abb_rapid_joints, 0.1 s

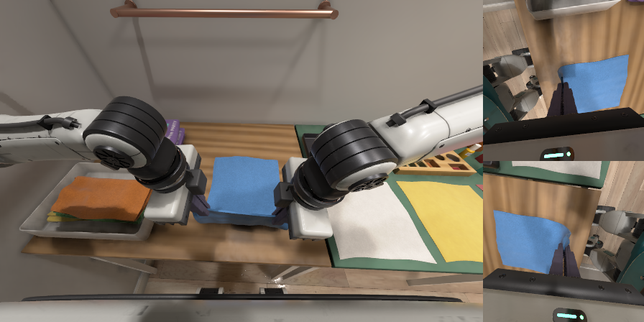R joints 112 35 -108 139 90 -68 15, 292 -86 892, 11 12 -99, -99 4 -10, 4. L joints 83 39 -78 136 86 -93 4, 309 91 905, 9 -12 -99, 99 -4 10, 3. Torso joints 314. Base. Head 0 50. Camera 147 0 1279, 64 0 -77, 0 -100 0
T_ROB_R: MoveAbsJ [111.7,35.0,-108.1,139.5,90.0,-68.1,15.1], vmax, fine, tool0;
T_ROB_R: g_MoveTo 3.8;
T_ROB_L: MoveAbsJ [82.9,38.6,-77.7,136.2,85.7,-93.0,3.9], vmax, fine, tool0;
T_ROB_L: g_MoveTo 2.8;
Set_torso [313.8];
Set_base [0.0,0.0,0.0];
Set_head [0.1,50.0];

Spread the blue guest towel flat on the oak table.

T_ROB_R: MoveAbsJ [109.2,35.5,-109.1,136.8,91.0,-67.2,11.5], vmax, fine, tool0;
T_ROB_R: g_MoveTo 0.0;
T_ROB_L: MoveAbsJ [81.1,38.6,-78.6,133.5,86.1,-92.1,1.4], vmax, fine, tool0;
T_ROB_L: g_MoveTo 0.8;
